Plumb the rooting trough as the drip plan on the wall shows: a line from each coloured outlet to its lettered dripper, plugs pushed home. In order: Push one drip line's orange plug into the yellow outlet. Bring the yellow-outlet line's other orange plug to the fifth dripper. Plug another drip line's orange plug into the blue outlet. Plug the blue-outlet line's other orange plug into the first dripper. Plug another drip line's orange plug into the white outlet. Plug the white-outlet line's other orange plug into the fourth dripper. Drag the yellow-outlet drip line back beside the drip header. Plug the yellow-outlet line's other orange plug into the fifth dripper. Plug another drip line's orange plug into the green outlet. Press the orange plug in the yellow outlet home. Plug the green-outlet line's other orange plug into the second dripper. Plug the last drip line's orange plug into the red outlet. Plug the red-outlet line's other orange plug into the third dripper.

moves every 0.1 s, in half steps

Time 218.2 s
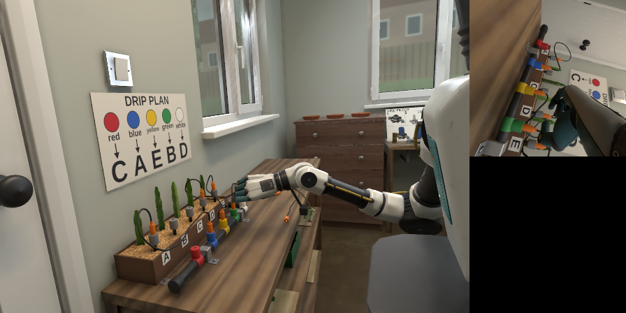C510 R497575464431540560431487429014t517527607i517568608m506543574r490540566l478540559e616582425

R453500432515482483500
R450528452513486487500
R453540482506490490500
R460532506
R469520519
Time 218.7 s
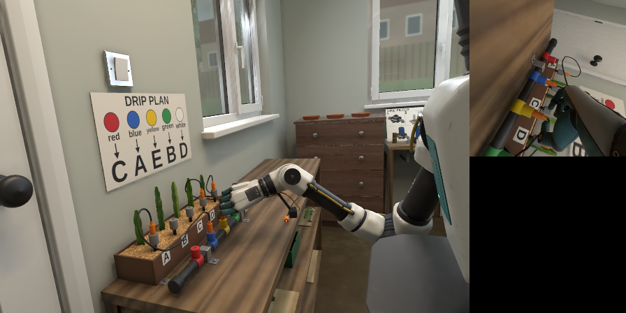C510 R486580456429542557438501422014t517527607i517567608m506543574r490540566l478540559e596590413

R479512515
R490504508
hold
hold
hold
Rt500505500i500495500
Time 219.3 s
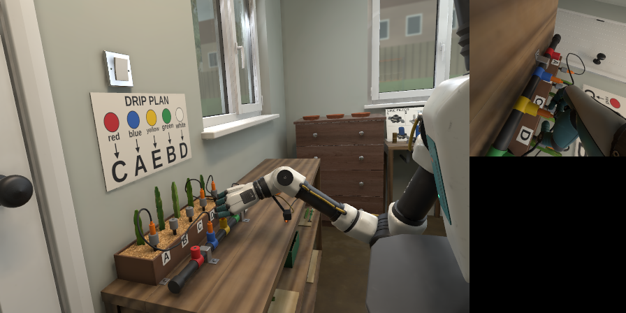C510 R483582458429542556438500422014t517527607i517567608m506543574r490540566l478540559e593590413

hold
Ri501495500
Ri501495500
Rt500501500i501495500
Rt500502500i500495500
